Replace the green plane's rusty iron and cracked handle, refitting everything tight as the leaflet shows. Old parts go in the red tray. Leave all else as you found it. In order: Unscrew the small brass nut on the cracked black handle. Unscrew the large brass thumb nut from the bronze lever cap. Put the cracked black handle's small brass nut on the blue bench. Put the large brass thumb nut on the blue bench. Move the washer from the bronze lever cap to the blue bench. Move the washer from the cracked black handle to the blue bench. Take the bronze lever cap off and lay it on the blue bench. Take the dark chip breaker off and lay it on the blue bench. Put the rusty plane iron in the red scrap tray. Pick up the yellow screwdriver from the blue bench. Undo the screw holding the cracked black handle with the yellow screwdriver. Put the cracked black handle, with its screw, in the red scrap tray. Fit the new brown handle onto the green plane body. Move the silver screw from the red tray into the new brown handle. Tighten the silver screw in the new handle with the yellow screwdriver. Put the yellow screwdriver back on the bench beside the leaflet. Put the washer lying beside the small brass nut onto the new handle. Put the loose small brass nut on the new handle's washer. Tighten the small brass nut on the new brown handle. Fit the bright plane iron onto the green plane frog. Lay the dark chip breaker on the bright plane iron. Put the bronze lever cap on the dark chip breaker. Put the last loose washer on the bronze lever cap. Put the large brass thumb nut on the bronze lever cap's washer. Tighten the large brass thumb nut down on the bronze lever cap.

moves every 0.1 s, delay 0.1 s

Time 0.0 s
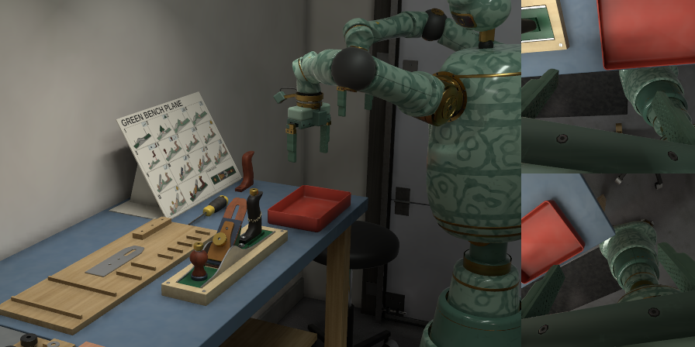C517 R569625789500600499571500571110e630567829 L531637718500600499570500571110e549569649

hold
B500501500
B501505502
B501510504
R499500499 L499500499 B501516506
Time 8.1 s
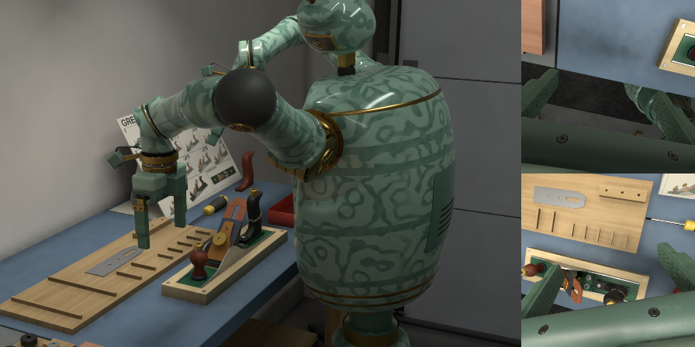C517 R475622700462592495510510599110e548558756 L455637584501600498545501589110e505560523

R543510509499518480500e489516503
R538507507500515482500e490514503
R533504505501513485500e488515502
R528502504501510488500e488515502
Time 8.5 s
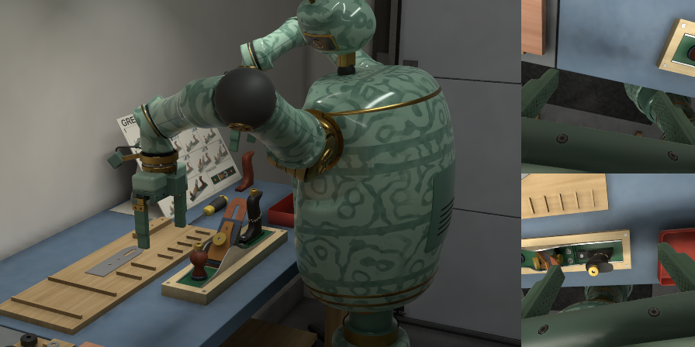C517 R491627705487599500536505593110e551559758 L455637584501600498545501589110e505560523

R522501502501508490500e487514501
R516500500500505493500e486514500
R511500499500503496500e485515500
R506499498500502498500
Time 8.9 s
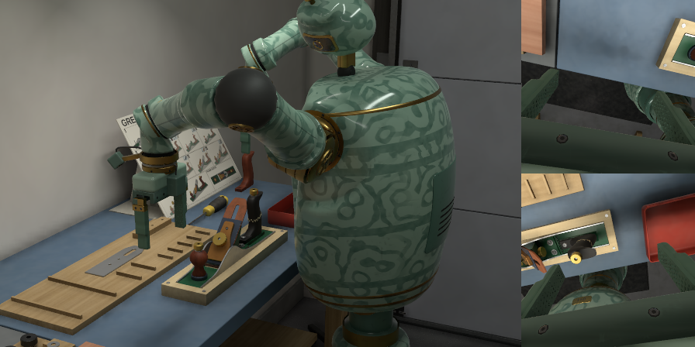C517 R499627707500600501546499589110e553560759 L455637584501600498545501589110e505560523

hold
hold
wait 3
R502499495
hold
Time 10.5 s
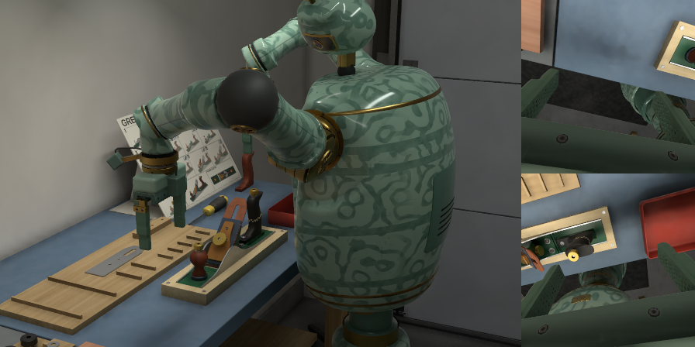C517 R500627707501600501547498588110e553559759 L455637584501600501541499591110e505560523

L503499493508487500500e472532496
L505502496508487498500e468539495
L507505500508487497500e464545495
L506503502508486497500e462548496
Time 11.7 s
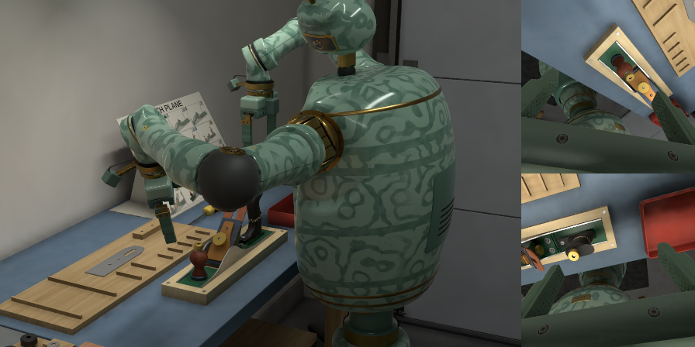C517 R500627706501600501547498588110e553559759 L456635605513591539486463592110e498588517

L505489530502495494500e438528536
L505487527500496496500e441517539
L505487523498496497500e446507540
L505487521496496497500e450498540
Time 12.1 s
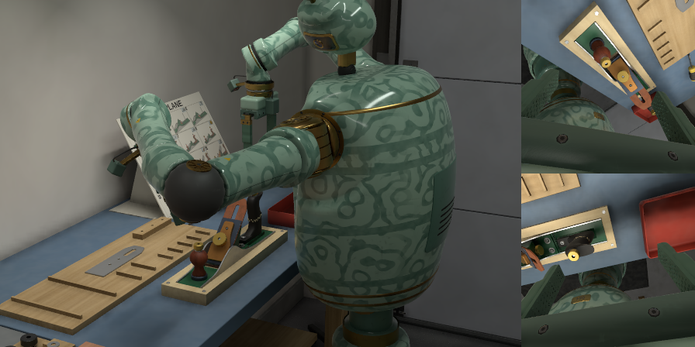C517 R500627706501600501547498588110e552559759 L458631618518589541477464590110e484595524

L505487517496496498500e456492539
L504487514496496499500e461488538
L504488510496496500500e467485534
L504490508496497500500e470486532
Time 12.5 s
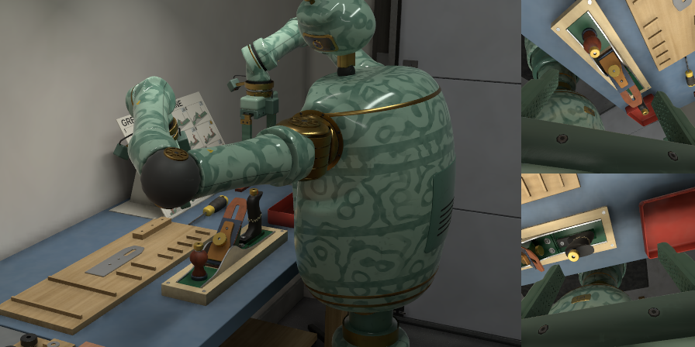C517 R500627706501600501547498588110e553559759 L459626626518592535471471591110e475592532

L503492505497497501500e473489530
Re485514500 L502493504497498501500e477490527
L502495502e480492524
hold
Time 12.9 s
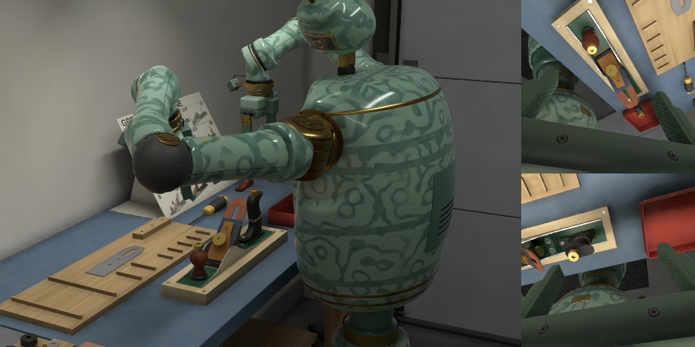C517 R500627706501600501547498588110e552559759 L459624628516594530468476592110e471587536

hold
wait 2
L503498499
L504498499
L504498498
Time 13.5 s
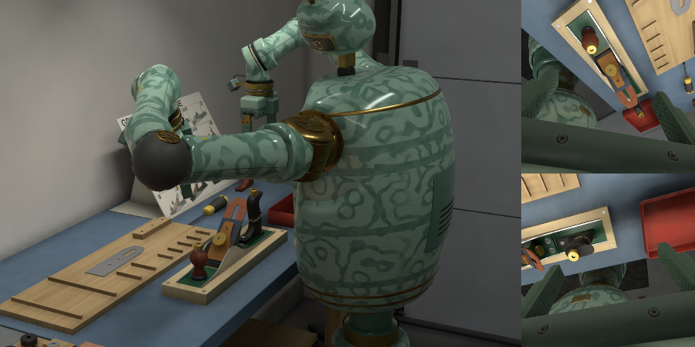C517 R500627706501600501547498588110e553559759 L459624628516594530468476592110e471586536

hold
hold
hold
hold
R501500497e484512499 L502499500e482497521
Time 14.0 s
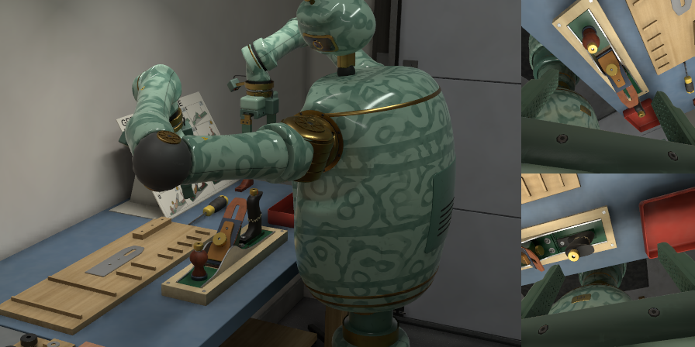C517 R500627706501600501547498588110e553559759 L460624628516594530468476592110e471586536

Re484510499 Le483494520
Re483509500 L502499499500499500500e484492520
Re483508500 Le485490519
Re483507499 L503499499e485488519
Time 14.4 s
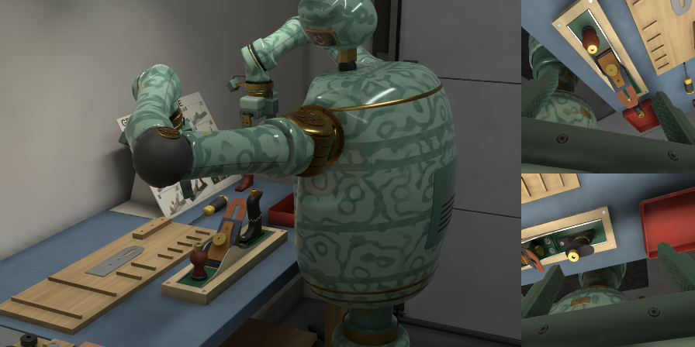C517 R500627707501600501547498588110e552558759 L460624628515594530467476591110e471584536

Re484507499 L504499499e485488519
Re484506499 L504499499500501500500e485487520
R502499496e484505498 L504499499e484486520
R502499495e484505498 L505499499e484487520
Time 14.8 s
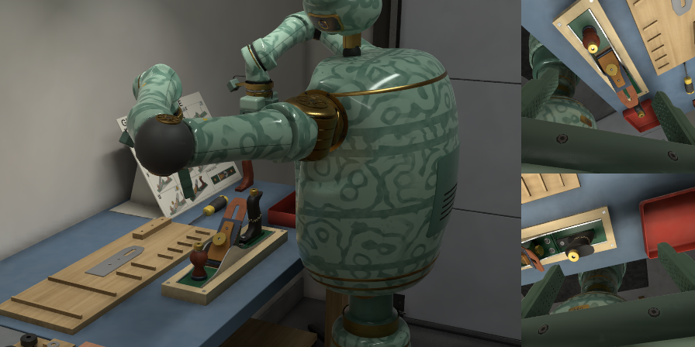C517 R500627706501600501547498588110e551555759 L460624628516594530468476592110e472579535

R502500496500499500500e485505498 L505499499500501500500e484487520
R502500496e485505497 Le484487521
R503500496e486506498 L505500499e484487521
Re488508499 Le484490522
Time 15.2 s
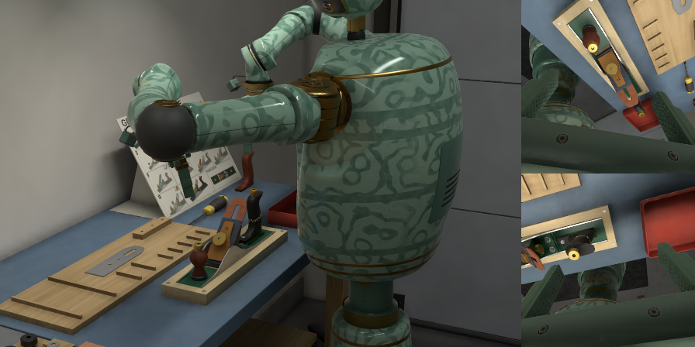C517 R500627706502600501547498588110e549552758 L460623628516594530468476592110e473574535

Re489509499 L507499498e483493522
R504500497 Le482496523
L506499499
hold
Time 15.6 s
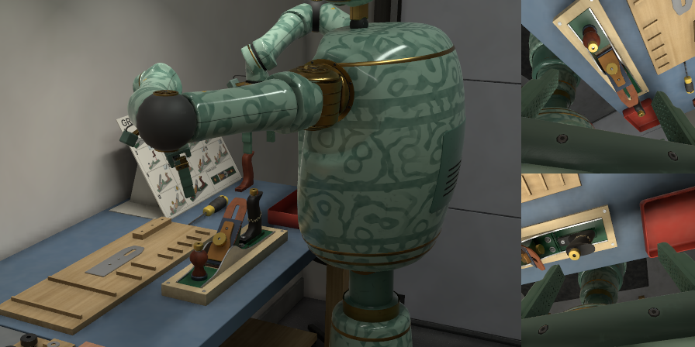C517 R500627706501600501547498588110e548550759 L460623628516594530467476592110e474570535

hold
hold
R503498489500501500500 L509506502502498497500
R501498481500503500500 L512513505503493494500
R497500471500507501500 L516525510505486490500
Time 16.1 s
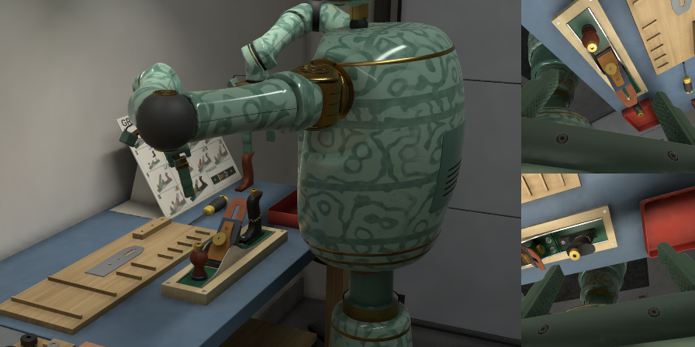C517 R500627705501600501548498588110e548550758 L460624628516594531466476591110e474570535

R495505464499511501460 L519534515507480485500
R494514465499512501460 L522543518509475480500
R495522471499512501460 L521548519509472477460
R497523479499510501462 L518548518507474477460
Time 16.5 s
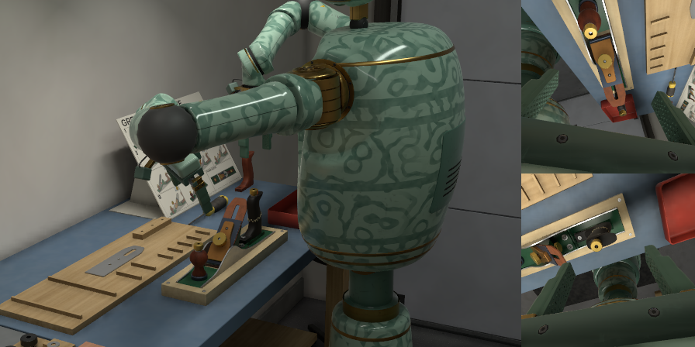C517 R498629694501600501559499581070e538547750 L466637635525586545438479575110e474576535

R499518486499507501500 L515543515506477479460
R501510492 L512533511504483484472
R502504495 L509523506502489489500
R502501497 L506512502501495495500
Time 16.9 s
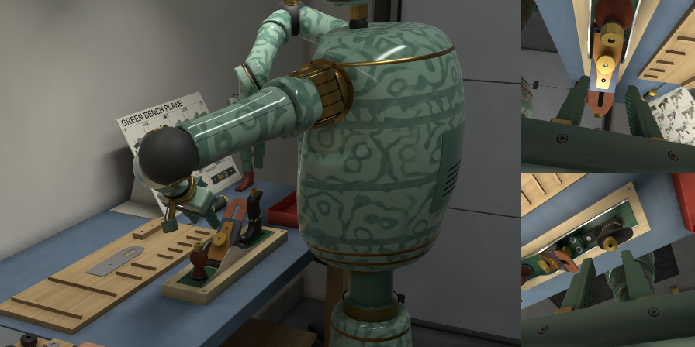C517 R496636688500600500567500574032e532551746 L472653641532573561414496550042e473585537

L504506499
hold
hold
L503503498499500500500
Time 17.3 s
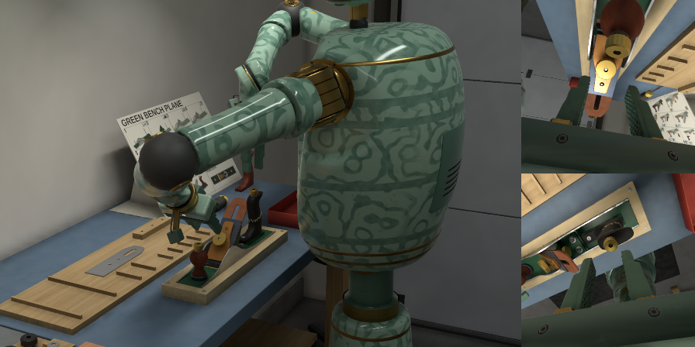C517 R496637688500600499567501574032e532551746 L473656642533570563411500546042e473586537

hold
hold
R502501498
hold
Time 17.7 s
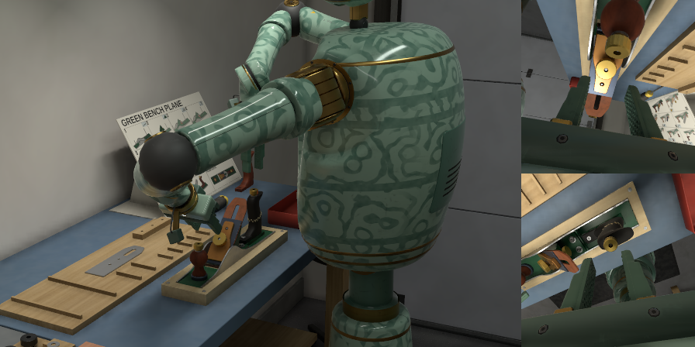C517 R496637688500600499567501574032e532551746 L473656642533570563411500546042e473586537

hold
hold
R502509497501504500500 L504505501501505505500
R502518497501509500500 L506508503504510510500
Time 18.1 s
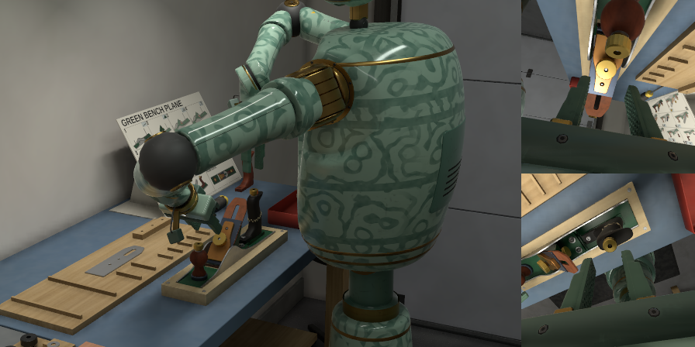C517 R496637689500600499567501574032e532551746 L473656642533570563412500547042e473586537

R503527498501513500500 L508511506506516516500
R503530498500513500500 L509513508508520520500
R503526498500509500500 L510515509509523522500
R503519498501504501468 L509516509509523522500
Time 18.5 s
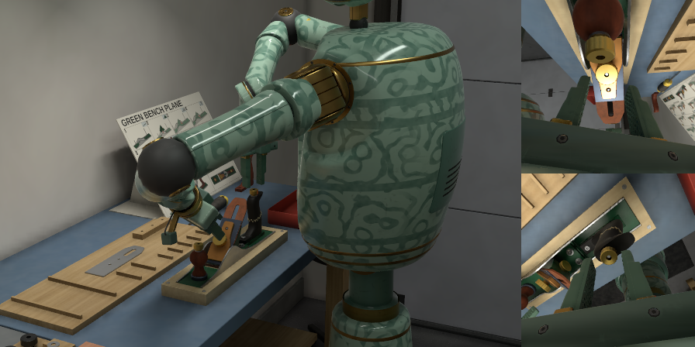C517 R497648689501600500579500561032e529557745 L475659646532570563429475565042e472590540

R503511497501502501500 L509515509508520520500
L509514508506516516500
L507514508503510510500
R502506497500496500500 L506512507501504505460
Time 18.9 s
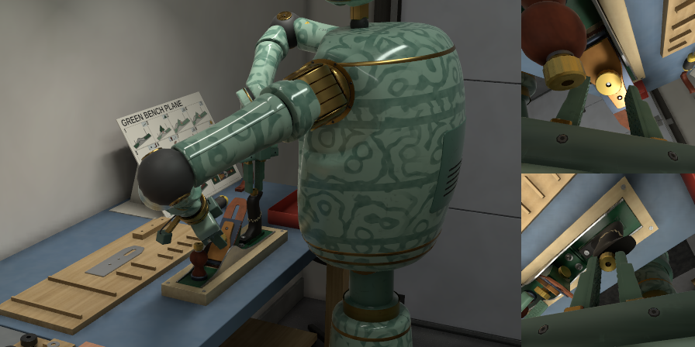C517 R497650689500600501580500560019e528559744 L477664650532571563458451576042e471595544

R502506497500476500500 L505509504499500502460
R502505497500455500500 L504505501499500501469
R502505497500443500500
R502505497500440500500 L504505500498497498500
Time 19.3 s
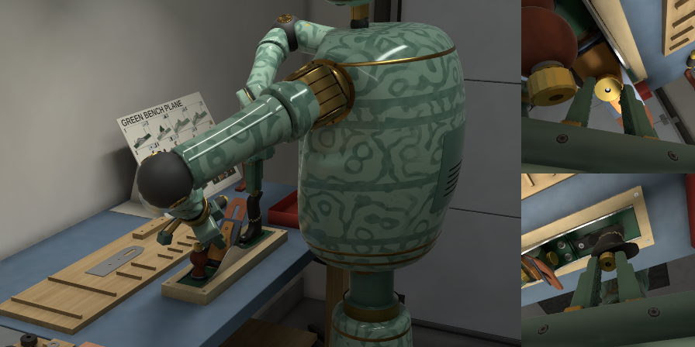C517 R497650689500600501549500587019e529561745 L478666651532571563460450577031e470597546

R502505498501440500500 L504505500492484486500
R502505498501440500500e503529506 L504505500485470473500
R502505498501440500500e503530505 L504505500482462467500
R502505498501439500500 L503506500481460466500
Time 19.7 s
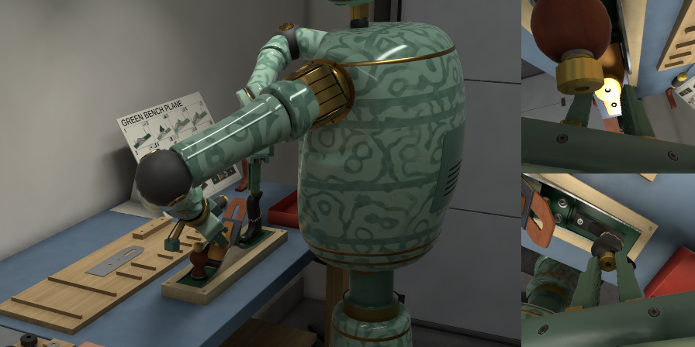C517 R497650689500600500466500594019e530567748 L478666651532570563429473566031e470596546

R502505498501440500500 L503506501482461466500e485499525
R502505498501442500500 L503506501482463467500
R502505498501451500500 L503506501485469474500
R501505499501461500500 L503506501488476480500e486499524
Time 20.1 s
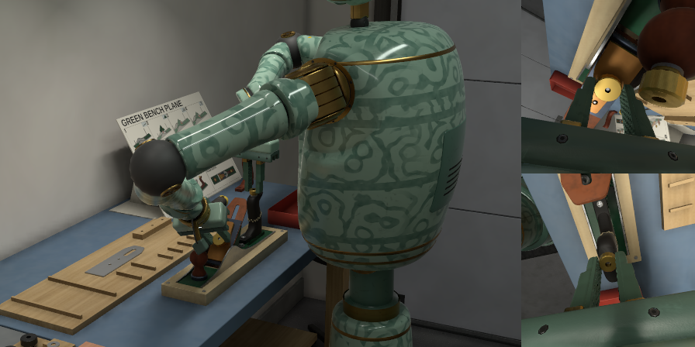C517 R497650689500600500408500539019e532572749 L478666651533570563406528518031e468592548

R501505499501467500500 L504505502490481482500e479487533
R501505499501465500500 L504505502493488490510e477482537
R501505499500455500500 L503505501502512514507e488500525
R501505499500445501500 L502506500511533535500e500521510
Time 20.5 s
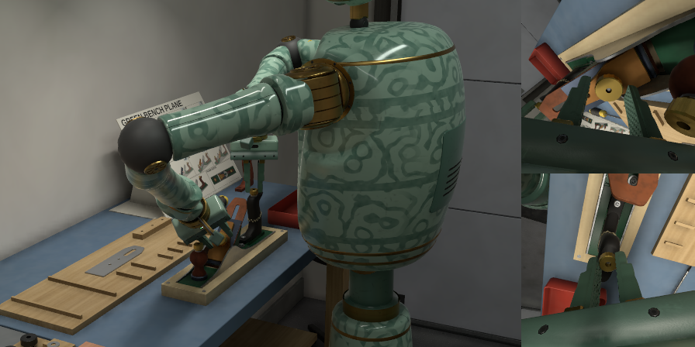C517 R497650689500600500401500489019e532575750 L478666651533569564413549492041e463584553

R501505499501440501500 L501506497516542542500
R501504499502440501500 L501505497517543543500
R501504499501440501500 L500505498517543543500
R501504499501440500500 L501504498517542542500
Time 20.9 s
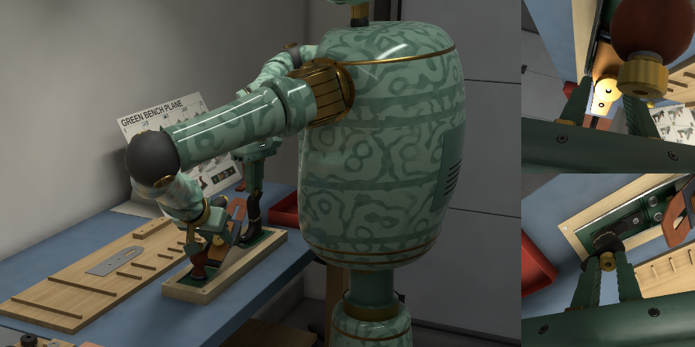C517 R497650689500600500442500419018e533580750 L478666651533570563413497549038e465589550

R501504499501440501500 L501504498517542541500
R501504499501440501500 L502504498512532532462
R501504499501440501500 L502505499500504506500
R501504499501440500500e503524496 L502505499488477481500
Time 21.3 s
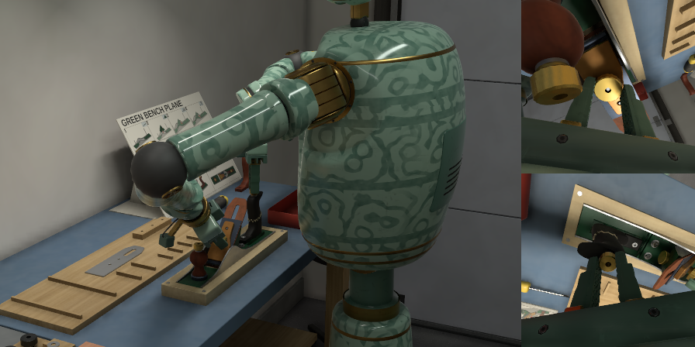C517 R497650689500600500523500403018e535584751 L478666651533570563455453576031e468593548

R500504499502440500500 L502505499482464470500
R500504499501447501500 L502505499481462468500e485496524
R500504498501468501500 L502505499482463468500e485496525
L502505499482464469500
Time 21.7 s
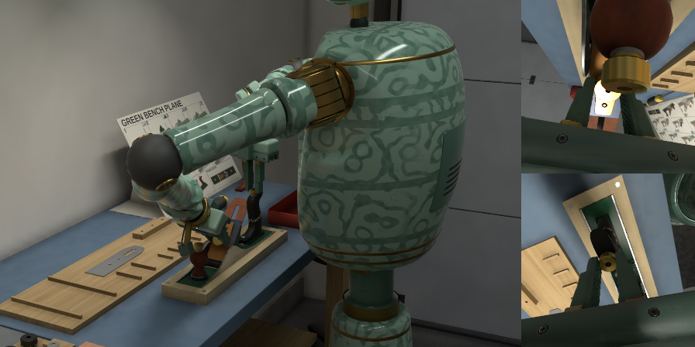C517 R497650689500600500584500446018e536590751 L478666651533570564410502544030e466590549

L503505499481464470500
L503505500483469473500e485494528
L504505500490484486500e488499526
hold
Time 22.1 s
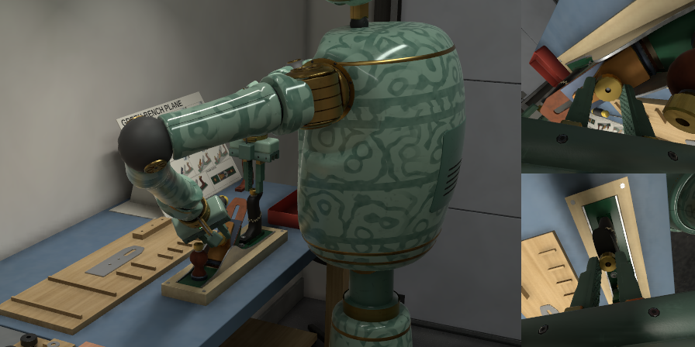C517 R497650689500600500586500449018e536590751 L478666651533569564414550490030e463583553

hold
hold
R501504498500523500510 L503505499506519521510e502525506
R501504498500547500500 L502505499513535536507e505531502
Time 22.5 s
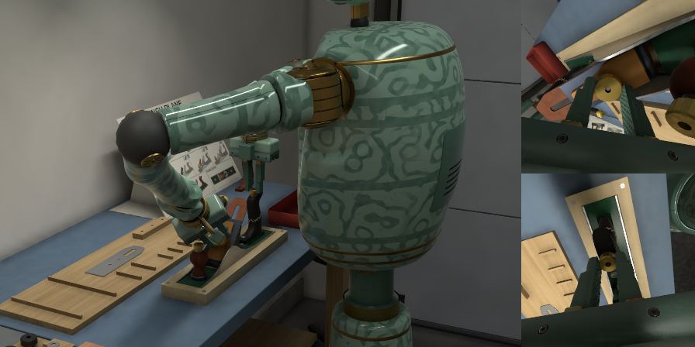C517 R497650689500600500585500447018e536590750 L478666651533570564414550490030e462581555

R500503498500559501500 L502506499516542542500e505530503
R501500498500560501500 L502505498517543543500
R502499497500560500500 L502505497517542542500
R502500497500560500500 L502505498516541541500
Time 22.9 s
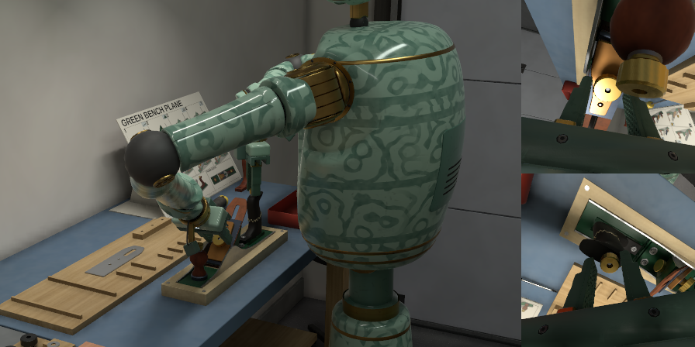C517 R497651689500600500518500402028e535587751 L478666651533570563412498548037e465589550

R501500497500560500500 L501504498516541541500
R501500498500560500500 L501504498514536535462
R502500497500560500500 L502504498503509511500
R502501497500560500500 L502504499490480484500
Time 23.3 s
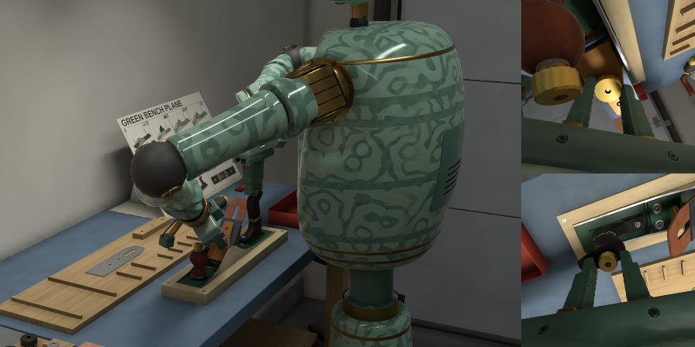C517 R497651689500600500437500422028e534581751 L478666651533570563456452576029e468593548

R502501497500560500500 L502505499483464470500
R502501498500561499500e497500497 L502505499481460467500
R502500498500561499500 L502505499481461467500e485496525
R502501498500561500500 L502505499481462468500e485495526
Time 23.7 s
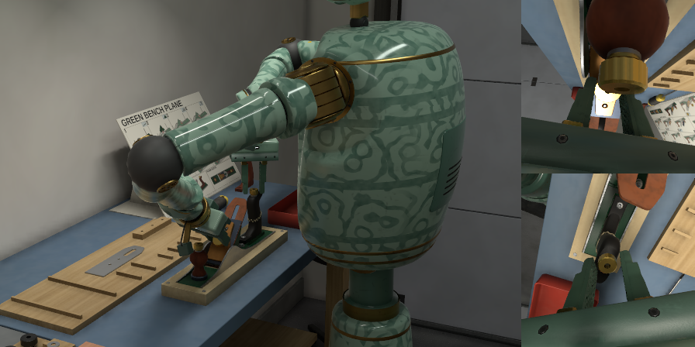C517 R497651689500600500400500497028e532576750 L478666651533570563411501545029e467590549

R502501498500560500500 L503504499481463469500e485495527
R503501498500561500500 L503504499483468473510e485494529
R503501498500561500500 L503504499496496500509e492506520
R502500497500561500500 L501505499509526528500
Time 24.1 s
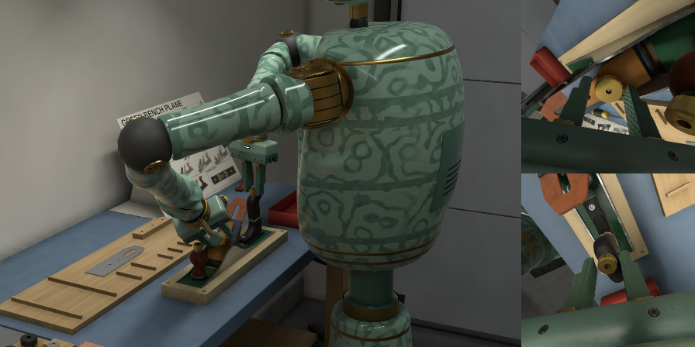C517 R497651689500600500433500574028e531572749 L478666651533570564413549492039e463584553

R502501497500561500500 L502506497515542541500
R502500496500561500500 L501505497517544544500
R502501497500561500500 L501505498517543543500
R502501498500562500500 L502505498517543542500
